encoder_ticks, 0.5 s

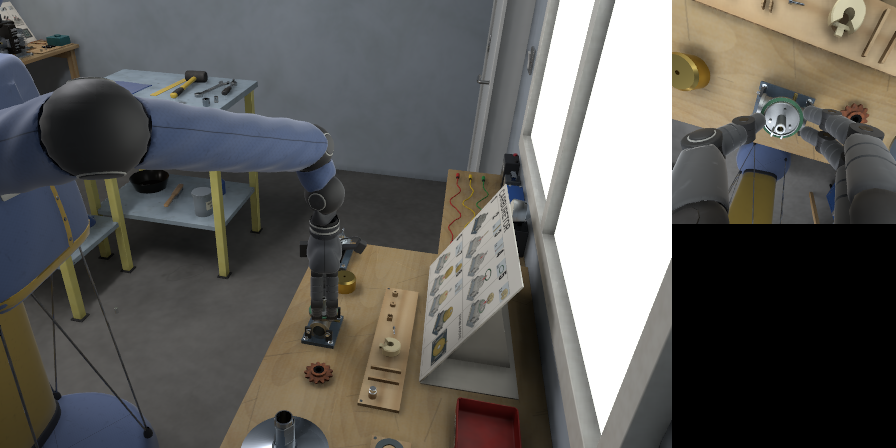R joints 113 19 -119 95 -65 20 -114, 806 -37 84, 1 2 -100, 17 -99 -2, 48, tips 0 -36 177, 15 35 178, -15 34 178. Torso joints 603. Base. Camera 943 -959 810, -11 86 -50, 99 14 2
3337,2264,690,3132,1305,2271,746,48,0,-36,177,15,35,178,-15,34,178,603,0,0,2048

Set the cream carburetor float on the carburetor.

3352,2265,695,3128,1293,2288,739,50,0,-37,177,15,36,178,-15,36,178,603,0,0,2048
